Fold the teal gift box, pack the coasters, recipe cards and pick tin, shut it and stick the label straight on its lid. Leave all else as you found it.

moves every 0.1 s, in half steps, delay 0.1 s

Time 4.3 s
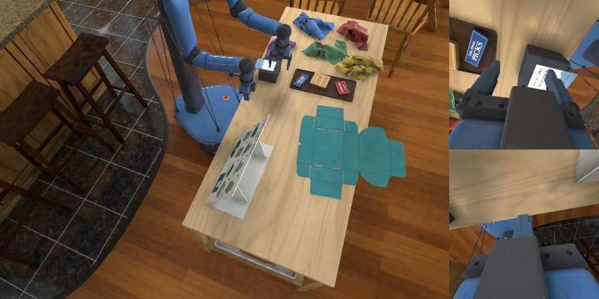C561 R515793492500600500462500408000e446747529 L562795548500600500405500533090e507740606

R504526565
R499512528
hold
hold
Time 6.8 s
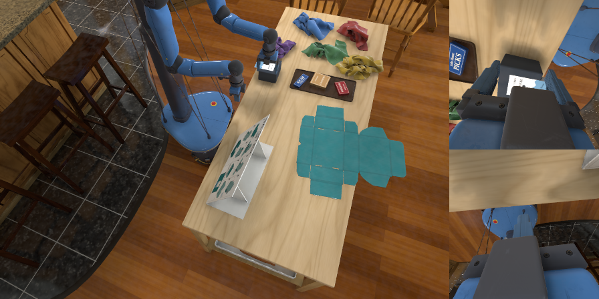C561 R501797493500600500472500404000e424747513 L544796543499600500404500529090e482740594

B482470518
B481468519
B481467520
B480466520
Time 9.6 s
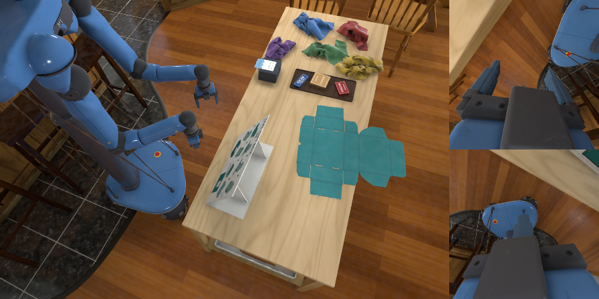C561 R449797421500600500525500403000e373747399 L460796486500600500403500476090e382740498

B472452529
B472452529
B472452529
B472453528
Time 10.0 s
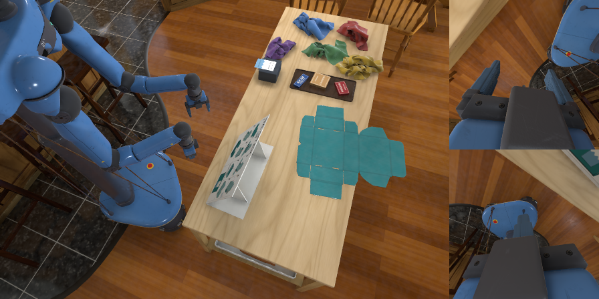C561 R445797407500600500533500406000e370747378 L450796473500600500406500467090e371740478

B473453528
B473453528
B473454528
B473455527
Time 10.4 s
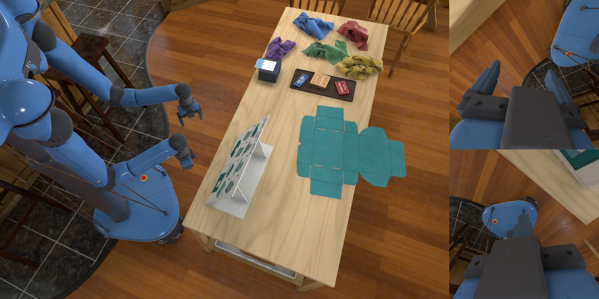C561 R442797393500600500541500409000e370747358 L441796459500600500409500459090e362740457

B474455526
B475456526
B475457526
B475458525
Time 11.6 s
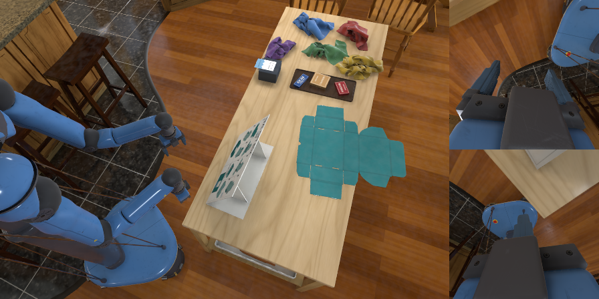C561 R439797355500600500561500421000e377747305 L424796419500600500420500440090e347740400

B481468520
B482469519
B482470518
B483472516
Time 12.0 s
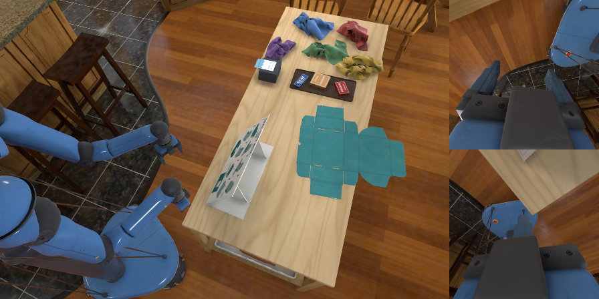C561 R440797345500600500566500425000e381747291 L421796408500600500424500435090e345740384

B484474516
B485475515
B486477514
B487478513
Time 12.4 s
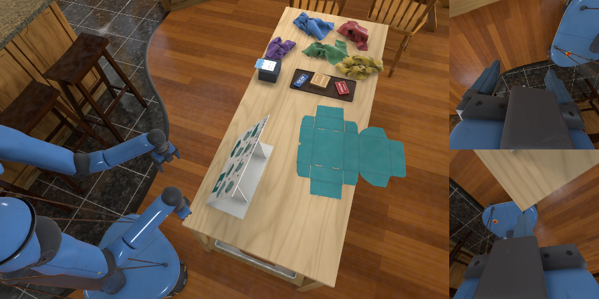C561 R441797336500600500569500428000e385747280 L419796398500600500427500431090e344740371

B488480512
B489481511
B490483511
B490485510
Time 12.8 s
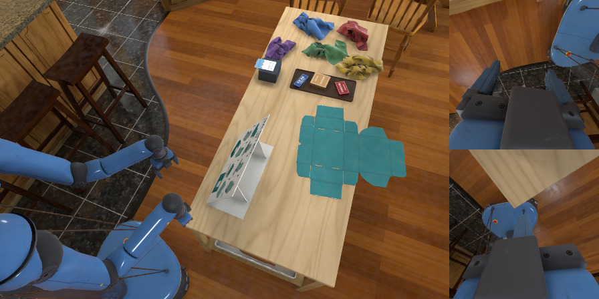C561 R443797330500600500572500430000e388747272 L418796391500600500430500429090e344740361

B491486508
B493488507
B494490506
B495491505
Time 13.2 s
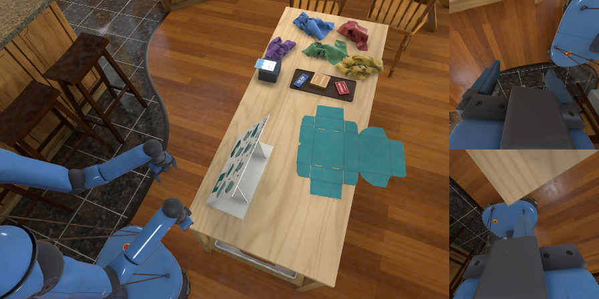C561 R443797326500600500574500432000e391747266 L417796386500600500432500427090e344740354

B496493504
B497495504
B497497502
hold
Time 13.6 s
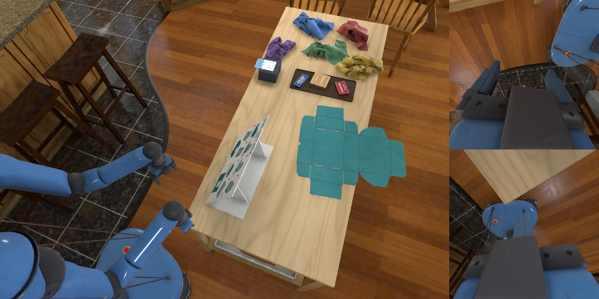C561 R444797324500600500575500433000e392747263 L417796384500600500433500426090e344740351

B500499501
B500498502
B499495502
B498493503
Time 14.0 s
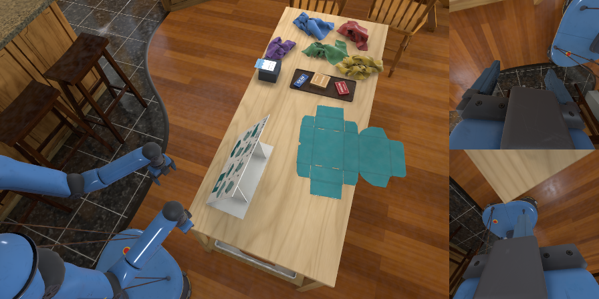C561 R444797324500600500575500434000e393747263 L416796384500600500433500425090e344740350

B498491504
B498489505
B498486506
B497484508
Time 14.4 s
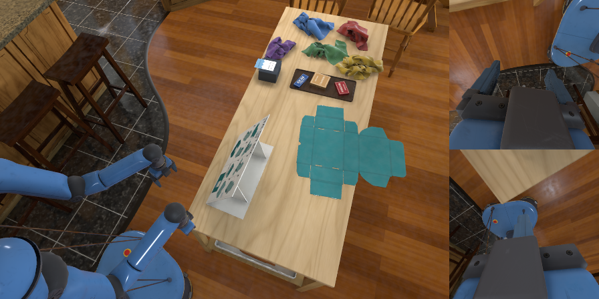C561 R446797322500600500576500435000e395747260 L418796381500600500434500425090e346740347

B496483509
B496481510
B496478510
B495476511
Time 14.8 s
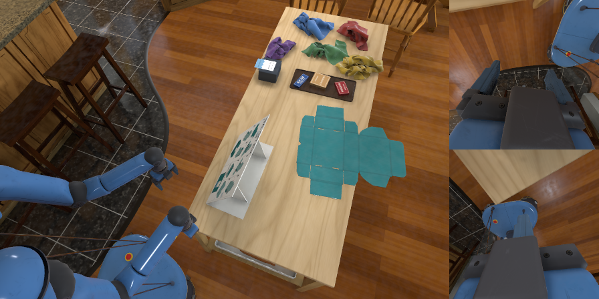C561 R449797319500600500577500437000e400747255 L420796377500600500436500423090e349740341

B495474512
B495473514
B494471515
B494469515
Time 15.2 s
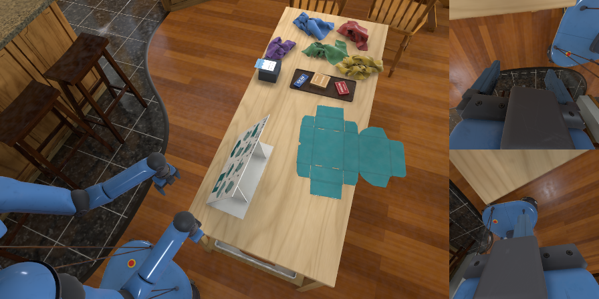C561 R455797313500600500580500440000e409747249 L423796371500600500439500421090e354740332

B494466516
B493465517
B492463518
B493462518
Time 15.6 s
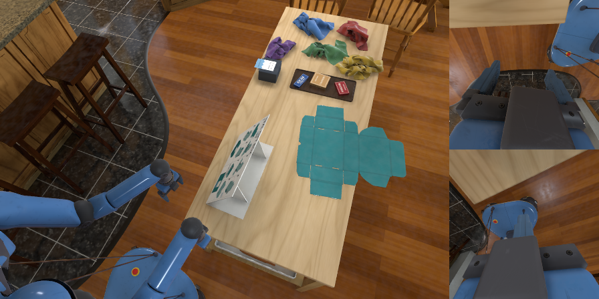C561 R463797308500600500583500444000e419747240 L428796364500600500443500418090e360740321

B493460519
B492458520
B491457521
B492456522
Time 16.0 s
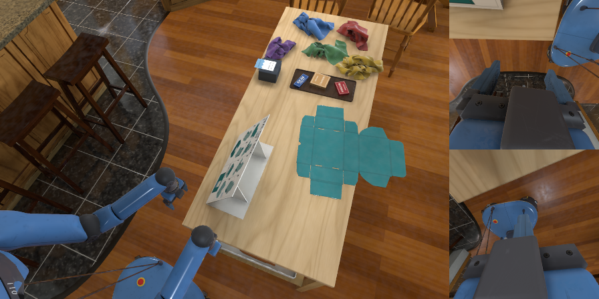C561 R472797301500600500586500448000e433747231 L434796355500600500448500415090e369740308

B492454522
B491452523
B491451524
B491450524
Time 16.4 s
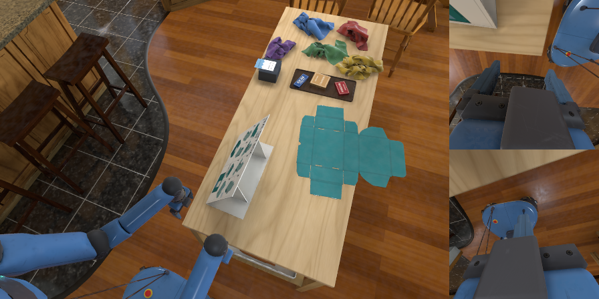C561 R483797293500600500589500454000e449747221 L442796345500600500454500411090e380740294

B490449524
B490448525
B490447526
B490446526
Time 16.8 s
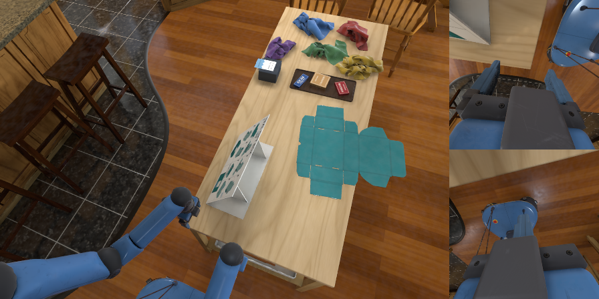C561 R497797286500600500592500461000e468747212 L451796334500600500461500408090e394740279

B490446527
B490445527
B490444527
B490443527
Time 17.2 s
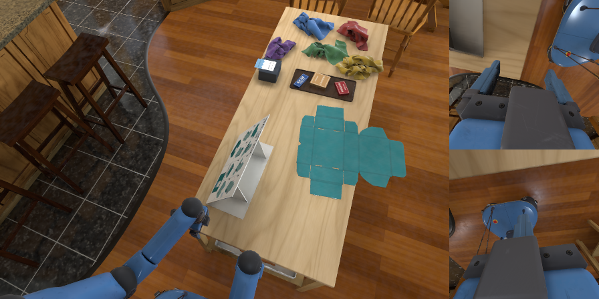C561 R511797280500600500595500469000e488747204 L462796324500600500468500405090e409740265

B490443528
B489443528
B489442528
B490442528
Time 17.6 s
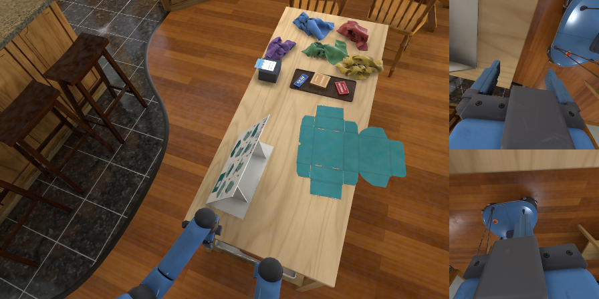C561 R527797275500600500597500477000e511747197 L474796314500600500477500403090e427740251

B490442528
B489442528
B489442528
B490442528
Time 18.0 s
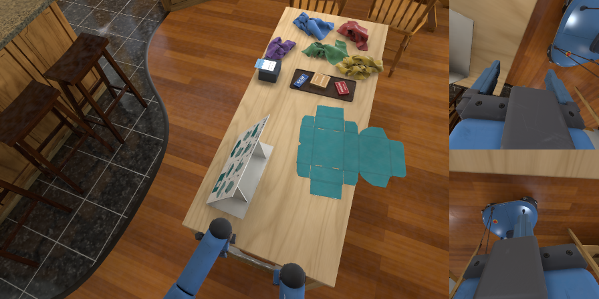C561 R543797271500600500599500486000e534747191 L488796306500600500485500401090e446740238

B490442528
B489443528
B489443528
B490443527
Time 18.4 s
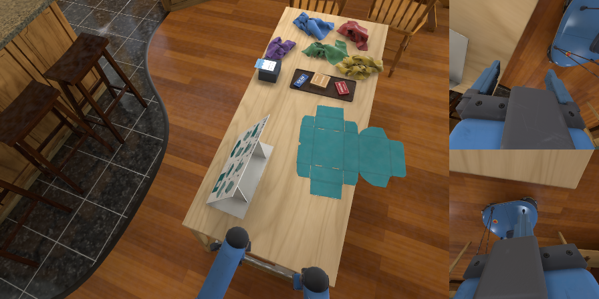C561 R560797268500600500600500494000e558747188 L502796298500600500494500400090e466740227

B490444527
B490445527
B490445527
B490445526
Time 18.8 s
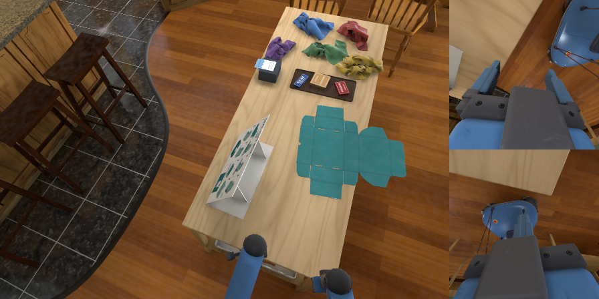C561 R577797267500600500600500503000e581747187 L516796292500600500502500400090e486740218

B490447525
B490448525
B490449525
B491450525
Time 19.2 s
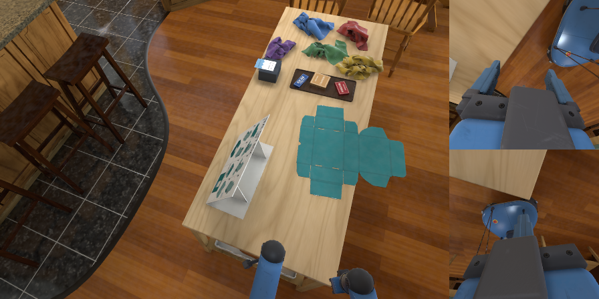C561 R592797267500600500599500510000e603747188 L530796287500600500510500400090e506740211

B491451524
B491452523
B491453522
B492455522
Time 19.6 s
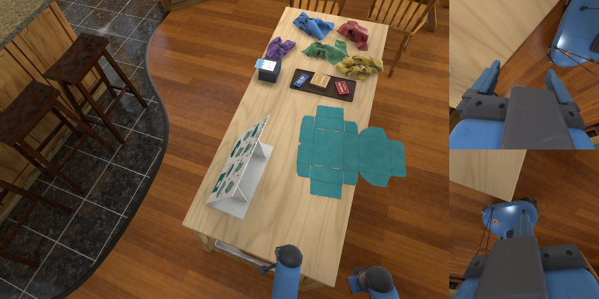C561 R607797268500600500598500518000e623747190 L543796284500600500517500402090e524740206

B492456522
B492458521
B492459519
B492461518
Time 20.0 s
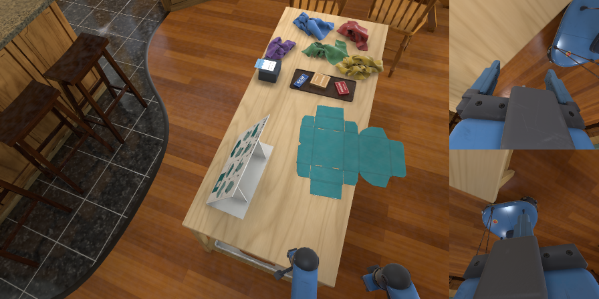C561 R619797270500600500597500524000e641747194 L554796282500600500524500403090e541740203

B493463518
B493464518
B493466517
B494468515
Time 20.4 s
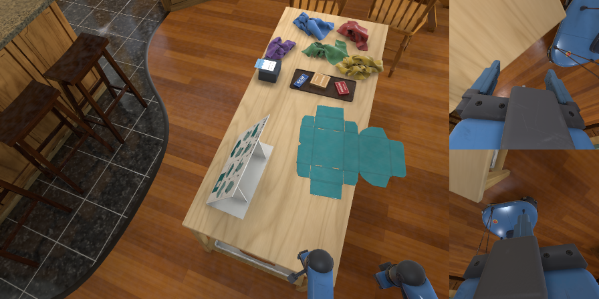C561 R630797273500600500595500530000e656747197 L565796280500600500529500404090e556740201

B495470514
B495472514
B494474513
B495475512
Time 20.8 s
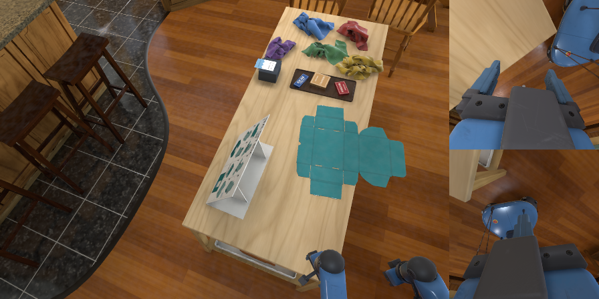C561 R639797275500600500594500534000e668747201 L573796280500600500533500406090e568740200

B495477511
B496480510
B496482509
B497484508
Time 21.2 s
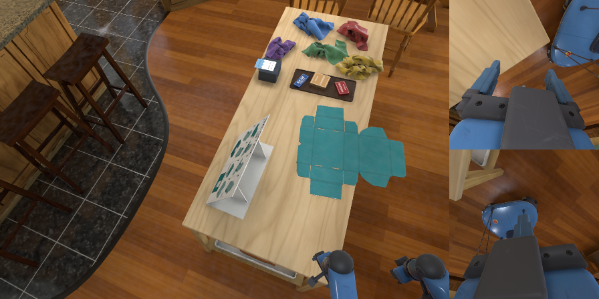C561 R645797277500600500593500537000e677747204 L579796280500600500537500407090e577740200

B497486507
B498488506
B498490504
B499493503
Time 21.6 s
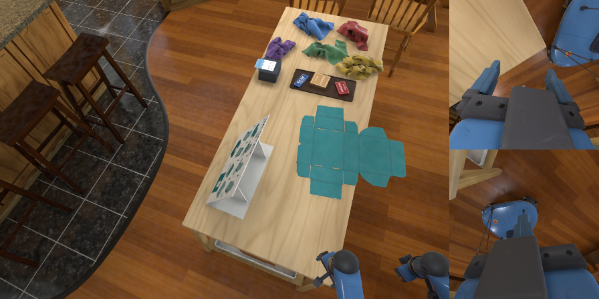C561 R649797279500600500592500539000e682747206 L583796280500600500539500408090e583740200

B499495503
hold
B500498501
B501497501
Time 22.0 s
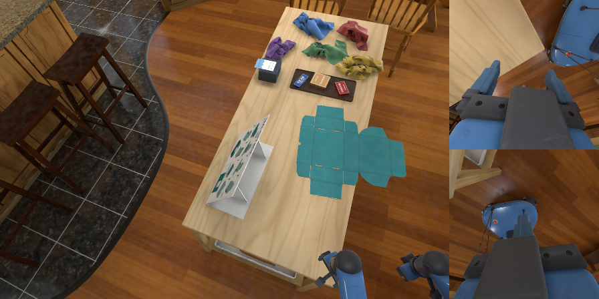C561 R651797279500600500592500540000e684747207 L585796280500600500539500408090e585740200

B501493503
B503488506
B504483509
R502500502 B506479511
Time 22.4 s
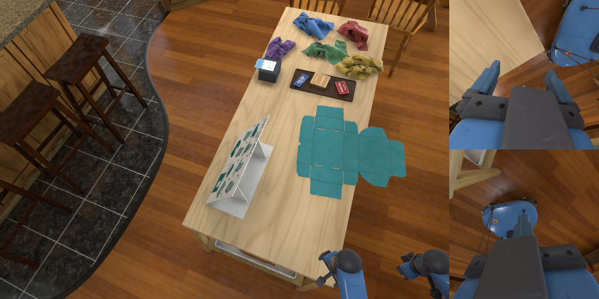C561 R651797281500600500591500541000e686747209 L585796281500600500540500409090e587740201

B507475513
B508470515
B509466518
B510463520
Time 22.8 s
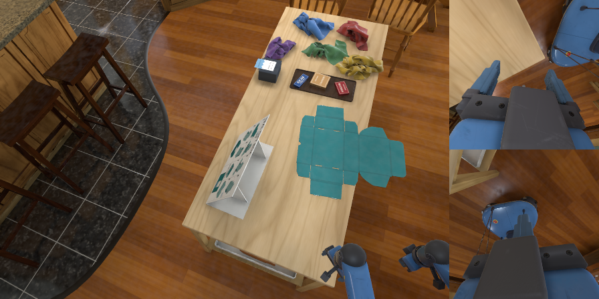C561 R656797288500600500590500544000e693747218 L590796286500600500544500410090e594740206

B511459521
B512455523
B513452525
B515449527
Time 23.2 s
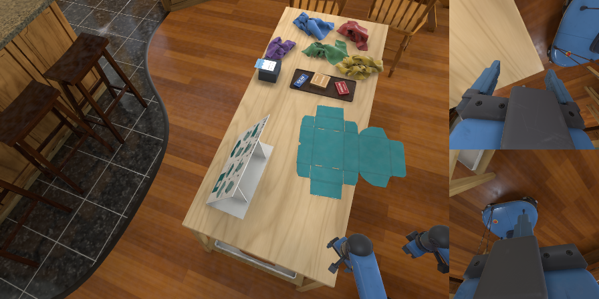C561 R662797301500600500587500550000e704747233 L597796293500600500550500413090e606740214

B516446529
B516443530
B517440531
B518438533
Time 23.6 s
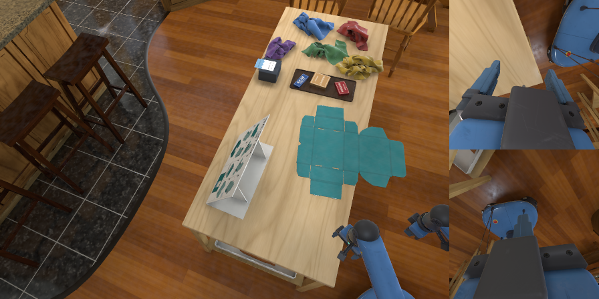C561 R669797318500600500582500557000e717747254 L605796305500600500557500418090e621740227

B518436534
B518434535
B520432536
B521431536
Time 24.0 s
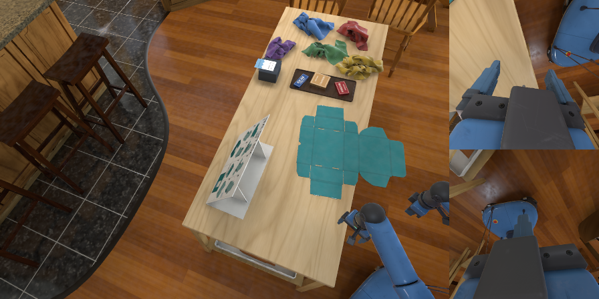C561 R676797339500600500575500566000e730747280 L614796319500600500565500424090e638740243

B520431536
B520430537
B521429538
B521428538
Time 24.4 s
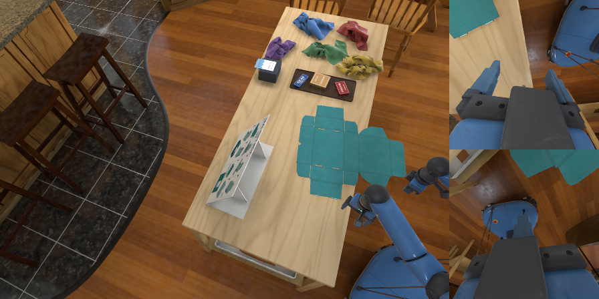C561 R681797362500600500568500574000e741747310 L621796336500600500573500432090e653740263

B521428538
B521429538
B520430537
B520431536
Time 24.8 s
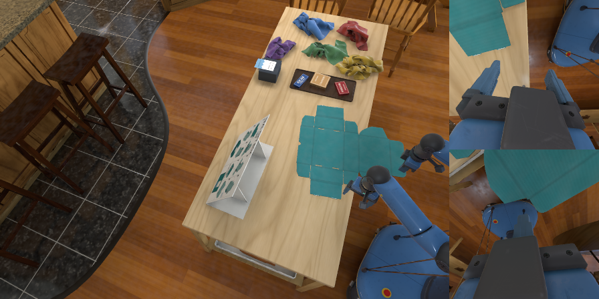C561 R683797387500600500559500581000e749747342 L626796354500600500581500441090e667740285

B520432536
B519433536
B518435534
B518437533
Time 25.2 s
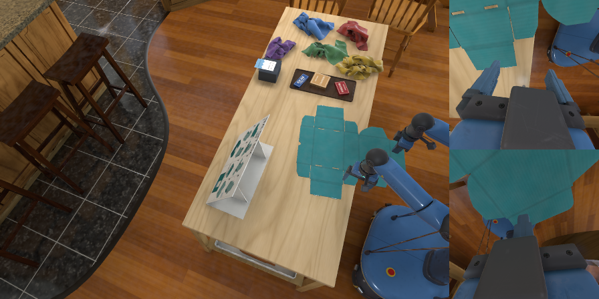C561 R682797411500600500549500587000e753747373 L630796372500600500587500450090e678740308

B518439532
B516442531
B515444529
B515447528
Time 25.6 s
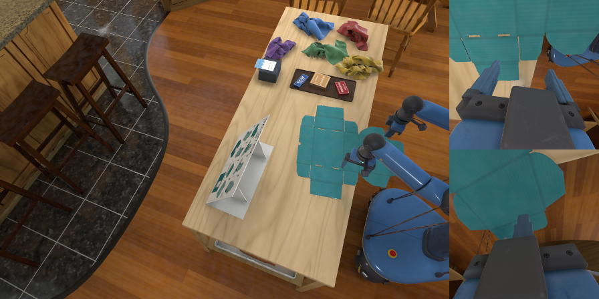C561 R680797432500600500540500592000e753747402 L631796388500600500591500459090e685740329

B514450526
B513454524
B512458522
B511461521
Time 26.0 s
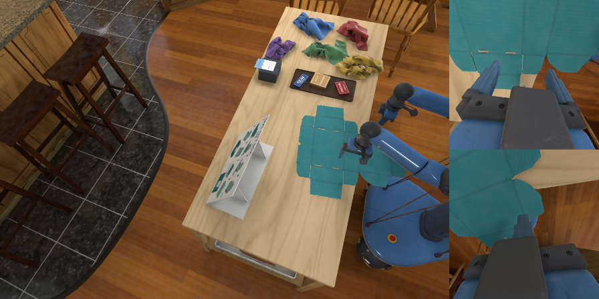C561 R676797449500600500533500594000e752747425 L631796401500600500594500467090e689740347

B509465519
B508469516
B507473514
B506477512
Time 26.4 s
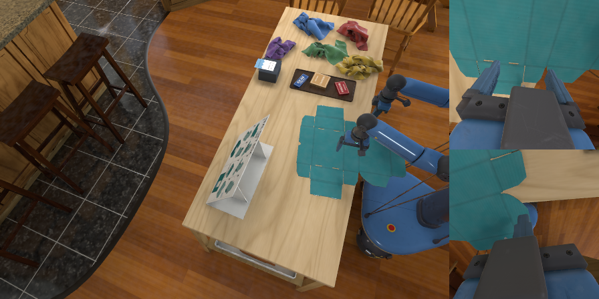C561 R672797461500600500527500596000e749747441 L630796410500600500596500472090e692740359

B505482510
B504486507
B502491505
B501495502
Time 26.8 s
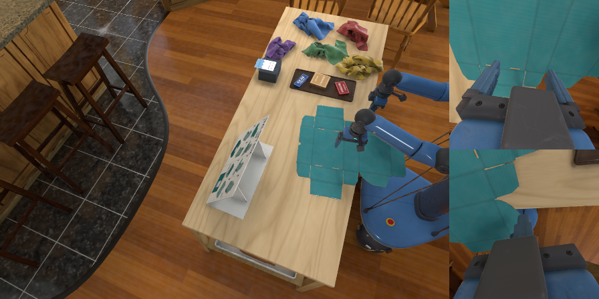C561 R670797467500600500524500597000e748747449 L629796415500600500597500475090e692740366

hold
hold
hold
hold
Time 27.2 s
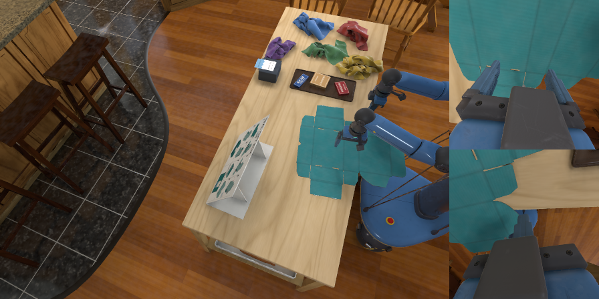C561 R670797468500600500524500597000e747747451 L629796416500600500597500476090e693740367

hold
hold
R500510500e500510500 L500510500e500510500
R500526500e500526500 L500526500e500526500
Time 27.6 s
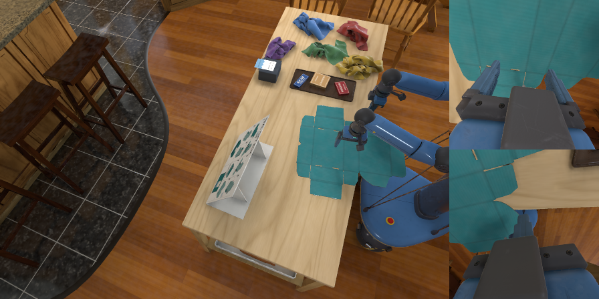C561 R669797468500600500524500597000e747747451 L629796416500600500597500476090e693740367

R500540500e500538500 L500540500e500538500
R500546500e500542500 L500546500e500542500
R500546500e500542500 L500546500e500542500
R500536500e500542500 L500536500e500542500
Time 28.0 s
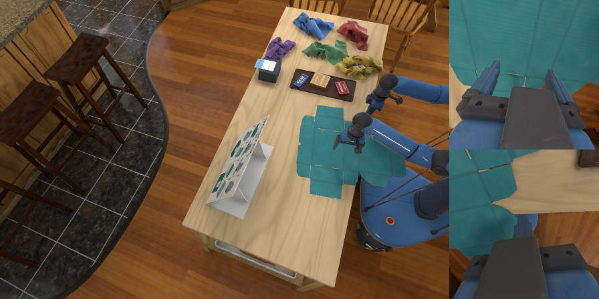C561 R669806468500600500524500597000e747754451 L629804416500600500597500476090e693747367

R502520499e500532500 L500520500e500532500
hold
hold
hold
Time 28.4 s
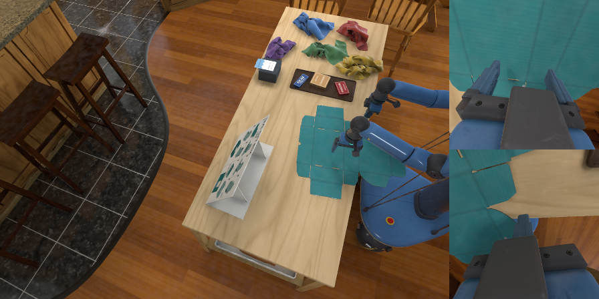C561 R670811468500600500524500597000e748761451 L629809416500600500597500476090e693754367

hold
hold
B505499501
B514496503
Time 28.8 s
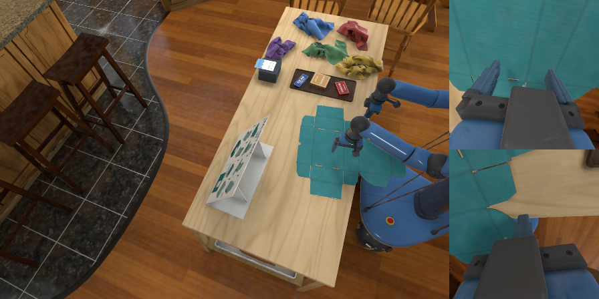C561 R670811468500600500524500597000e748761451 L629809416500600500597500476090e693754367

B523492504
B528490505
B529490505
B525492505
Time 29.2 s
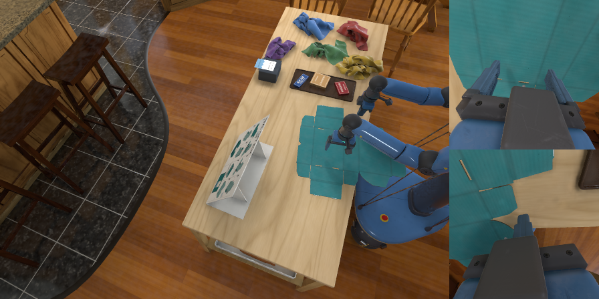C561 R662810471500600500523500597000e739761455 L622809419500600500597500477090e685754371

B518494504
B509497502
hold
hold
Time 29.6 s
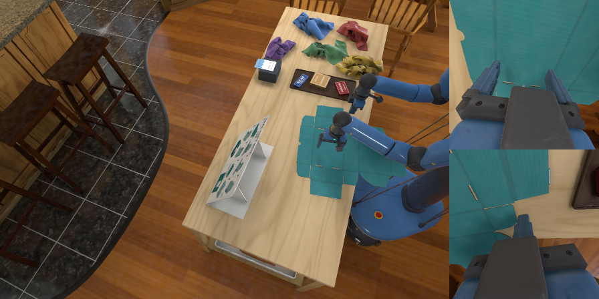C561 R652811475500600500522500598000e731761460 L613810423501600500597499478090e678754376

hold
R498500501 L500500500
hold
hold
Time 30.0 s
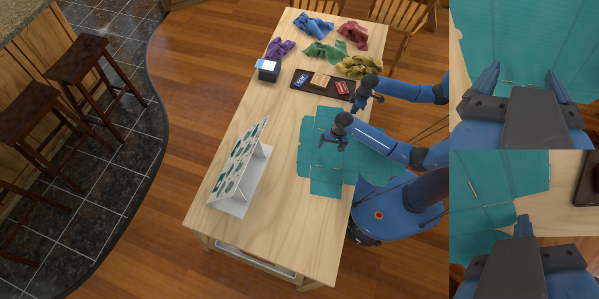C561 R653811475500600500522500598000e731761460 L614809422500600500597500478090e678754375

hold
hold
L506526495500498500500
L511550490500496500500
